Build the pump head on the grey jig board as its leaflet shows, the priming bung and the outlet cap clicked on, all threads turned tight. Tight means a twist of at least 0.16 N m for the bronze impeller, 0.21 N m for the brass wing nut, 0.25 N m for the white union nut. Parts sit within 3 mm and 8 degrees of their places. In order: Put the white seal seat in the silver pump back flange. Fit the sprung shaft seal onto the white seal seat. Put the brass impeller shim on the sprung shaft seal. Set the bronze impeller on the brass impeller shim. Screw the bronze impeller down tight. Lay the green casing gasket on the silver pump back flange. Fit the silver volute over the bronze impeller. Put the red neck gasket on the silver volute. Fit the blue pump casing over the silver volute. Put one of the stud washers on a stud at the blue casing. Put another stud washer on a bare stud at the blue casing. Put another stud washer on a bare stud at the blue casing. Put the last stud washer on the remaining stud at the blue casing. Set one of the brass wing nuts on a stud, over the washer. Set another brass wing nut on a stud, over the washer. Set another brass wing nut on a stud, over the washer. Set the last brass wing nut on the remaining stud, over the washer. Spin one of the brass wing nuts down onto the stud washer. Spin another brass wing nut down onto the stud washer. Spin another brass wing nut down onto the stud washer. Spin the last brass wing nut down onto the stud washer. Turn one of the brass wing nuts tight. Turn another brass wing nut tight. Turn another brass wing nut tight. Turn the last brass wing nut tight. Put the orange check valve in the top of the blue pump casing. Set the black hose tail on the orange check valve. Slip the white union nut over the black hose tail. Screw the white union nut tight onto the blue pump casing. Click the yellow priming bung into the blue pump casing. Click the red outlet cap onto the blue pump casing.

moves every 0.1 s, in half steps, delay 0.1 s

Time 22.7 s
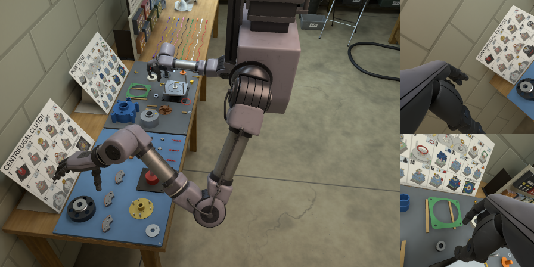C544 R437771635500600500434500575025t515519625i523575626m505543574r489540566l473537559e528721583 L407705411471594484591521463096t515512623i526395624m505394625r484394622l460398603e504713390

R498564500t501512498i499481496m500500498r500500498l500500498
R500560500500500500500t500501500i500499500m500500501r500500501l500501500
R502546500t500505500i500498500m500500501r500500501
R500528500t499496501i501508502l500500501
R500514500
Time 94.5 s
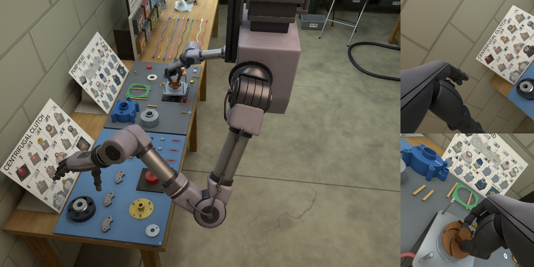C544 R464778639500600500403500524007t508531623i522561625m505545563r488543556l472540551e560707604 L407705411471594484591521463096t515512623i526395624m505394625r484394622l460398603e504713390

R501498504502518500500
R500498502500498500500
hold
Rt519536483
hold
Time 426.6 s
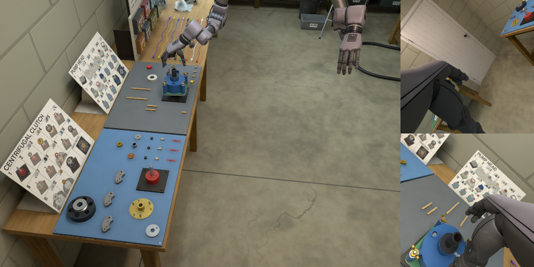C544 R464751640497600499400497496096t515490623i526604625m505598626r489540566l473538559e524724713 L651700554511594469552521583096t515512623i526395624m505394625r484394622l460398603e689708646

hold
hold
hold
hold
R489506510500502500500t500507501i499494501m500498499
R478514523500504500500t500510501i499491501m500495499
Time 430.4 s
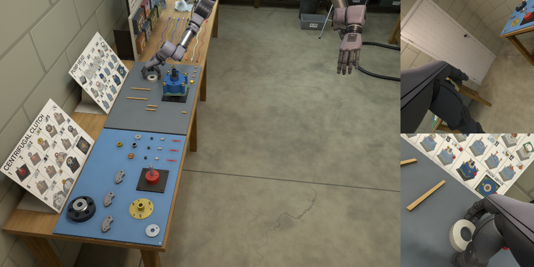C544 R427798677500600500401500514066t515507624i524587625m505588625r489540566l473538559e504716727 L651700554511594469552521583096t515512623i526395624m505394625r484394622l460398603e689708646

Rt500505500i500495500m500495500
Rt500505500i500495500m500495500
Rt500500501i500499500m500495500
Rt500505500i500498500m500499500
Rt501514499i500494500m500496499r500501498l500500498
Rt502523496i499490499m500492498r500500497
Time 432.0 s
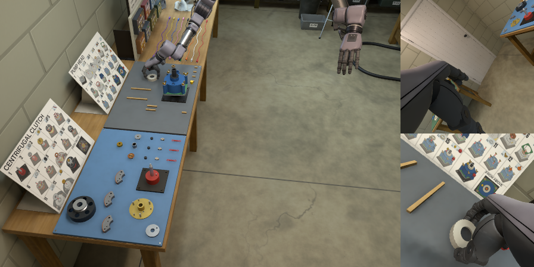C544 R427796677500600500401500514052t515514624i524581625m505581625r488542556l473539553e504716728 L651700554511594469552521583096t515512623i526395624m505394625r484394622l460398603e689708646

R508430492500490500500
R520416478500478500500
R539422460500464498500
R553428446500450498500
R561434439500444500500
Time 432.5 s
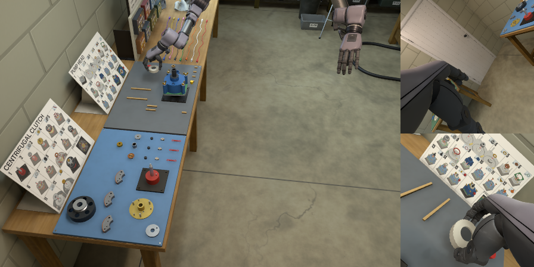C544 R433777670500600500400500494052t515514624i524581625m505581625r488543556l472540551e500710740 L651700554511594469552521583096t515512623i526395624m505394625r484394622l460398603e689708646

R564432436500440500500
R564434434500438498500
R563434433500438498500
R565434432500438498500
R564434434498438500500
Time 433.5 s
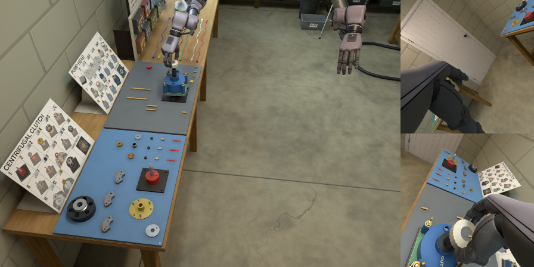C544 R463750639500600500451500413052t515514624i524581625m505581625r488543556l472540551e496708740 L651700554511594469552521583096t515512623i526395624m505394625r484394622l460398603e689708646

R501524496
R500512500
R500504500
hold
R500500500
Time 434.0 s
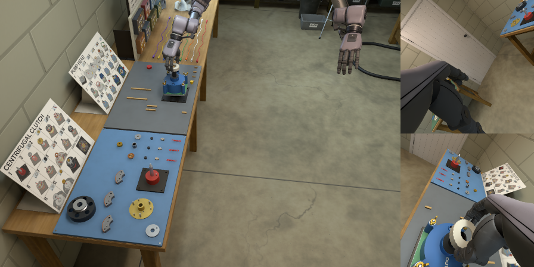C544 R464754639500600500453500412052t515514624i524581625m505581625r488543556l472540551e500711739 L651700554511594469552521583096t515512623i526395624m505394625r484394622l460398603e689708646

hold
R500504502
R499506504500500502500
R501508504
R501510502
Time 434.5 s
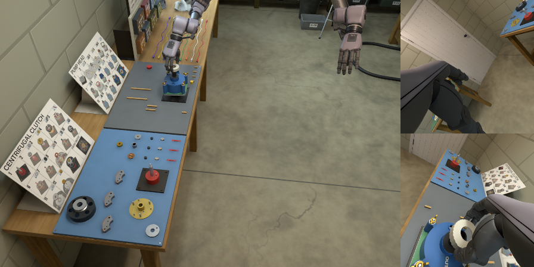C544 R464755639499600499453499412052t515514624i524581625m505581625r488543556l472540551e500711739 L651700554511594469552521583096t515512623i526395624m505394625r484394622l460398603e689708646

R500512498
R500512498
R500510500
R500510502
R500510500
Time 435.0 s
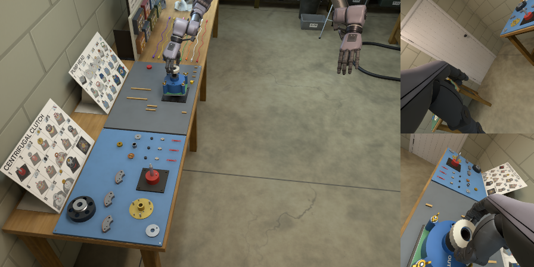C544 R464758639499600499453499412052t515514624i524581625m505581625r488543556l472540551e502712739 L651700554511594469552521583096t515512623i526395624m505394625r484394622l460398603e689708646

R500512500
R500512500
R500510500
R500510500
R500510500
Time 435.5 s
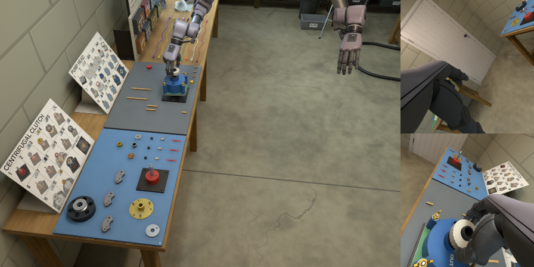C544 R464761639499600499453499412052t515514624i524581625m505581625r488543556l472540551e504714738 L651700554511594469552521583096t515512623i526395624m505394625r484394622l460398603e689708646

R500512500
R500512500
R500512500
R500512500
R500510500
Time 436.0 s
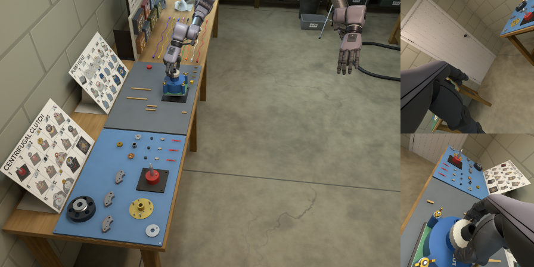C544 R464764639499600499453499412052t515514624i524581625m505581625r488543556l472540551e505715737 L651700554511594469552521583096t515512623i526395624m505394625r484394622l460398603e689708646

R500510500
R500510500
R500510500
R500510500
R500510500
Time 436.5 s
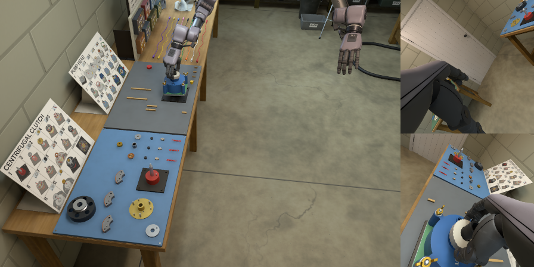C544 R464767639499600499453499412052t515514624i524581626m505581625r488543556l472540551e507715737 L651700554511594469552521583096t515512623i526395624m505394625r484394622l460398603e689708646

hold
R500500500
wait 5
R500500500498542500500
R500502500498584500500t502524495i499487498m500488497l500501500
R500502498500602502500t501525495
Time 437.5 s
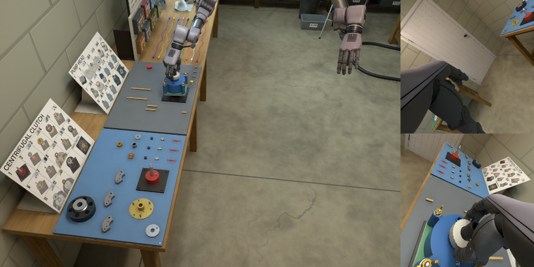C544 R464767639499600499443499418052t515514624i524581626m505581625r488543556l472540551e510718735 L651700554511594469552521583096t515512623i526395624m505394625r484394622l460398603e689708646

R498500500502602500500
R498500500502602500500
R498502500502604500500t502524496i499488499
R498502500502602500500
R498500500502600500500
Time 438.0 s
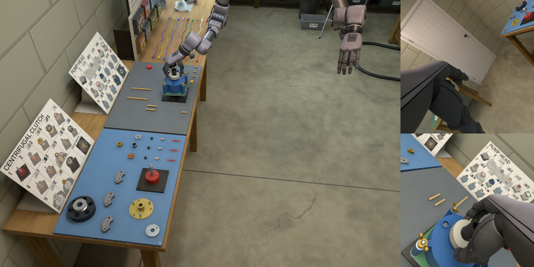C544 R464767639500600499400500500052t514514624i524580625m505581625r488543556l472541551e527725712 L651700554511594469552521583096t515512623i526395624m505394625r484394622l460398603e689708646

R500500502502602500500t502523496i499489499m500490498
R500500502502594500500
R500500502502560500500t502522496
hold
hold
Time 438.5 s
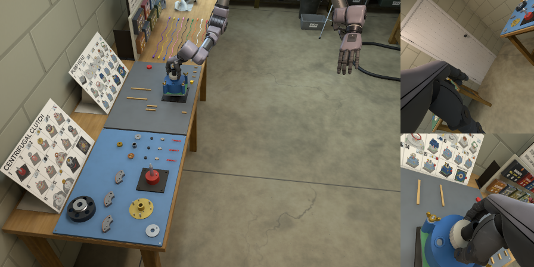C544 R464767639499600500433499574052t514514624i524581626m505581625r488543556l472541551e524720689 L651700554511594469552521582096t515512623i526395624m505394625r484394622l460398603e689708646

hold
Rt502517498i499492499m500492499
R500500502500494498500t501506500i500497500m500497500
R500500502500482500500t500499500i500501500m500501500
R500502500500466500500
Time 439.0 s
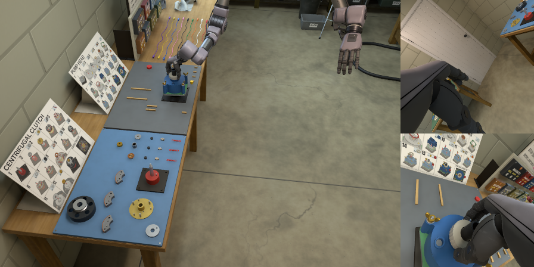C544 R463767639500600501431499572054t515512624i524581626m505581625r488543556l472541551e524720690 L651700554511594469552521583096t515512623i526395624m505394625r484394622l460398603e689708646

R502502500500434500500t499500500i500501500m500501500
R502502500500404500500t499500500i500501500m500501500
R501500502500388502500t500498500i500503500m500503500
R500498502500386502500t500494500i500505500m500505500r500499503l500499502
R501498502498386501500t500496500m500504500r500498506l501498505
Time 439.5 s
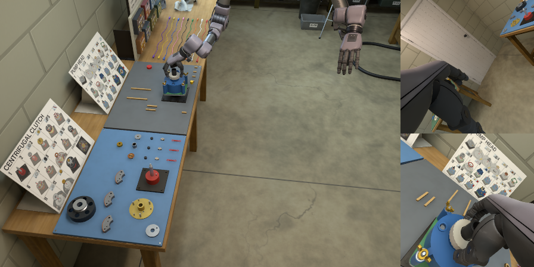C544 R464768639499600501400499503059t515510624i524584626m505584625r488542556l472541551e527725708 L651700554511594469552521583096t515512623i526395624m505394625r484394622l460398603e689708646

R501498502498384500500i500501500m500501500r500498506l501497505
R500498502498386500500r500499506l500498505
R498498500498388500500r500500504l500499504
R500498500498386500500r500500503
R500498500498392500500
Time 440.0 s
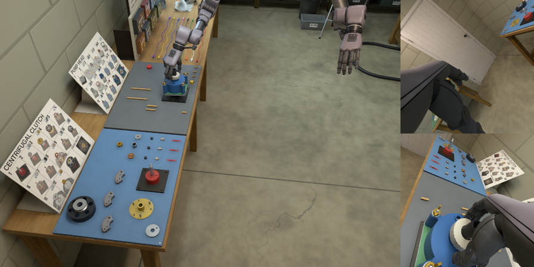C544 R464768640498600500459500409065t514507624i524587626m505587625r489540565l473537559e506715736 L651700554511594469552521583096t515512623i526395624m505394625r484394622l460398603e689708646

R498496500499392498500
R498496501499394498500
R496496501499396498500
R498498500499392498500
R497496497499388498500
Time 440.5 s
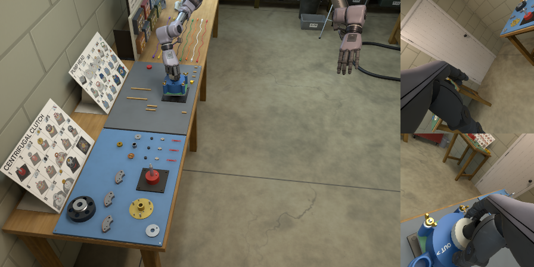C544 R463768640498600499546500411065t514507624i524586626m505587625r489540566l473537559e489705733 L651700554511594469552521583096t515512623i526395624m505394625r484394622l460398603e689708646

R499496498500386498500
R499496496502384499500
R499498496502386499500
R501496496502416499500
R502496499502460499500
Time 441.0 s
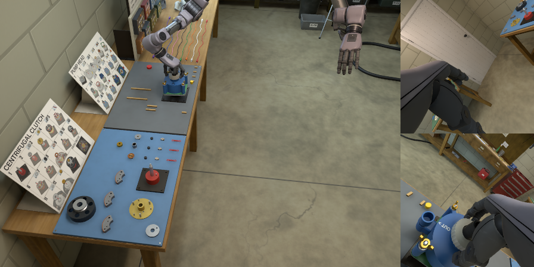C544 R463768639501600498600499499065t514507624i524586626m505587625r489540566l473537559e491705695 L651700554511594469552521583096t515512623i526395624m505394625r484394622l460398603e689708646

R501498502
hold
Ri500501500
Rt501504500i500497500m500496500
Rt501505500i499494500m500495500
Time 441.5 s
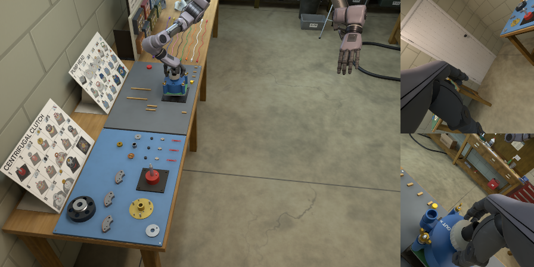C544 R463768640501600499600499503063t515507624i524586626m505586625r489540566l473537559e491705693 L651700554511594469552521583096t515512623i526395624m505394625r484394622l460398603e689708646

Rt500505500i499491500m500495500
Rt500505500i500496500m500495500
Rt500504500i500501500m500500499
Rt500506500i500497500m500497500
Rt501515498i499491499m500492498r500500498l500501498
Rt502524496i499486498m500487497r500500497l500500497
R498500500500526500500t502525496i499486498m500487497r500500497
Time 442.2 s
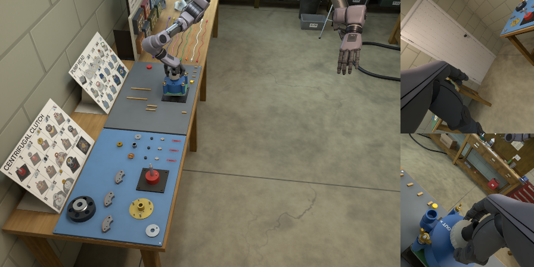C544 R463768640501600499600499503052t515513624i524580626m505581625r489540564l473538558e491705693 L651700554511594469552521583096t515512623i526395624m505394625r484394622l460398603e689708646

R500500500500568500500t502526495i499485498m500485497r500500497l500500498
R500500500500592500500t501526495r500500497l500500498
R500500500498602500500r500500497l500500498
R500500500498604500500t502525495m500486497r500501497l500501498
R500500500498604500500
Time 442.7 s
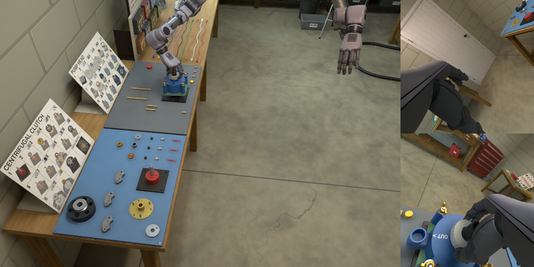C544 R464768640500600499578500438051t515514624i523580626m505581625r489540560l473538554e487706714 L651700554511594469552521582096t515512623i526395624m505394625r484394622l460398603e689708646

R500500500498604500500t502523496i499486498m500487497r500501498l500501498
R500500500496604499500t501522496r500501498l500501498
R500500500496604501500i499487498
R500500500498602501500t501521496m500488497r500501499l500501499
R500500500500602500500t501520497m500488498r500501499l500501499
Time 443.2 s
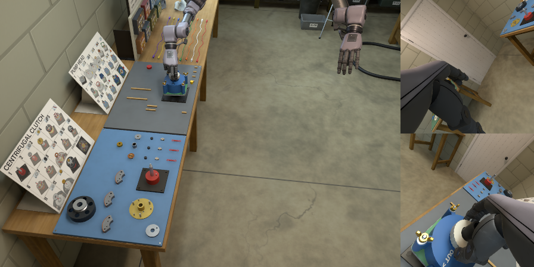C544 R464768639500600499494499400051t515514624i524580625m505581625r488542556l472539552e494708737 L651700554511594469552521583096t515512623i526395624m505394625r484394622l460398603e689708646

R498500501500604502500
R498500501500604502500
R498500501500602502500
R498500501501604502500
R500500502502600500500
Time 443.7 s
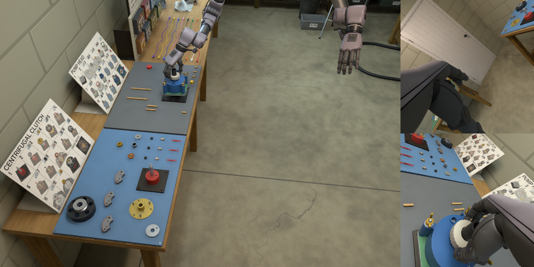C544 R464768639499600499410499457052t516513624i523580625m505581625r488543556l472540551e522723724 L651700554511594469552521583096t515512623i526395624m505394625r484394622l460398603e689708646

R500500502502602500500
R500500502502602500500
R500500502502602500500t500522496
R500500502502600500500
R500500502502588500500
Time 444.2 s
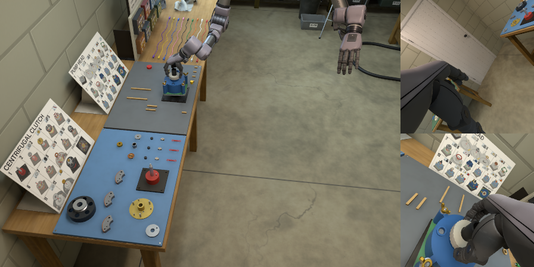C544 R464768639499600500408500540052t516513624i523580625m505581625r488543556l472540551e527724703 L651700554511594469552521582096t515512623i526395624m505394625r484394622l460398603e689708646

R501500502502566499500
R501500502502538499500
hold
R501500502500502500500
hold
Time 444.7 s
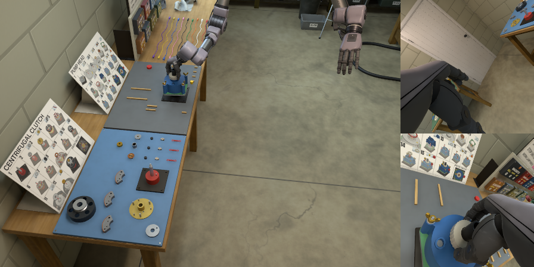C544 R463768639499600501433499574052t515513624i523580625m505581625r488543556l472540551e524720689 L651700554511594469552521582096t515512623i526395624m505394625r484394622l460398603e689708646

R500500500500500500500
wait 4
R500500500500500500500
hold
hold
hold
R501500502500496500500t502514498i499493499m500493498
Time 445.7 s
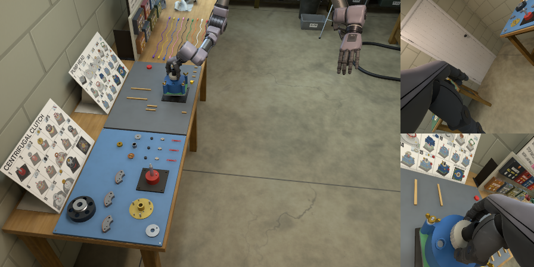C544 R463768639499600501434499575052t514513624i523580625m505581625r488543556l472540551e523720689 L651700554511594469552521583096t515512623i526395624m505394625r484394622l460398603e689708646

R503500503500492500500t500503500i500498500m500498500
R503500503500482500500t499500500i500501500m500501500
R502500500500468500500t499500500
R502500500500434500500t499500500i500501500m500501500
R504500501500402500500t499499500m500501500
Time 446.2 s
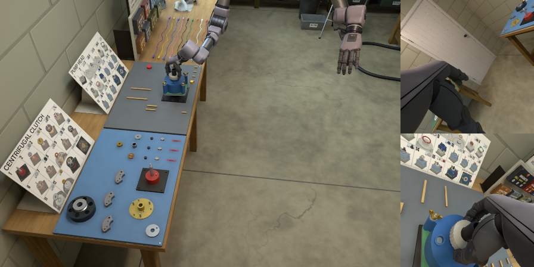C544 R463768638499600501420499560055t515511625i524582625m505582625r488543556l472540551e525721692 L651700554511594469552521583096t515512623i526395624m505394625r484394622l460398603e689708646

R503500503500388502500t499496500i500503500m500504500
R501500502500384502500t500495500i500505500m500505500r500498504l500499503
R500500502500382502500t500497500r500499505l500499504
R500498502498386500500i500502500m500501500r500499505l500499504
R500498502498384500500r500499506l500499505
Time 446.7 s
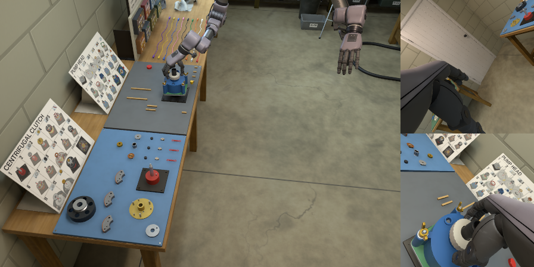C544 R464768639499600501408499461065t515507625i524587625m505587625r488542560l473539554e525724719 L651700554511594469552521583096t515512623i526395624m505394625r484394622l460398603e689708646

R500498502498384500500i500499500m500499500
R500496500496388499500r500499504l500499503
R500496500496390499500l500499502
R498498501498394500500
R498498501499398498500
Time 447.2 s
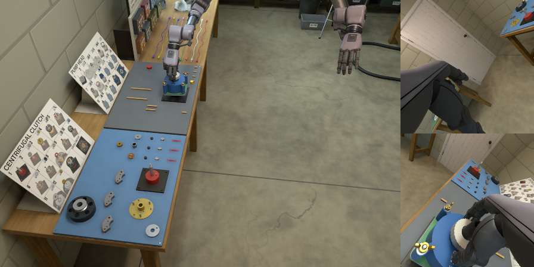C544 R464768640498600500499500400064t515507625i524586625m505586625r489540566l473537559e496709738 L651700554511594469552521583096t515512623i526395624m505394625r484394622l460398603e689708646

R498496500499396498500
R496496499500392498500
R497496497500388498500
R499496496499388498500
R499498498500384498500
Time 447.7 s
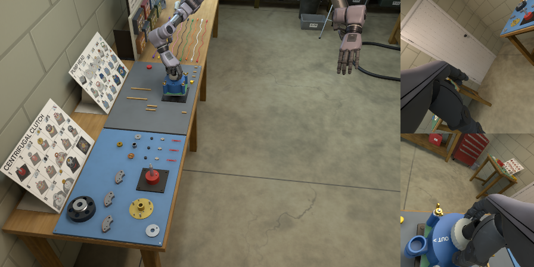C544 R463768640499600499577500437064t515507625i524586625m505586626r489540566l473537560e487705722 L651700554511594469552521583096t515512623i526395624m505394625r484394622l460398603e689708646

R499498498502384500500
R503496497502414499500
R503496497502460499500
hold
hold
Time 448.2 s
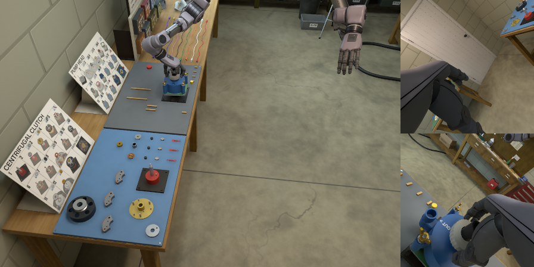C544 R463768639501600498600499503064t515507625i524586625m505586626r489540566l473537560e491705693 L651700554511594469552521583096t515512623i526395624m505394625r484394622l460398603e689708646

R500500500
Rt500503500i500497500m500496500
Rt500507500i500495500m500495500
Rt500504500m500495500
Rt500504500i500495500m500499500
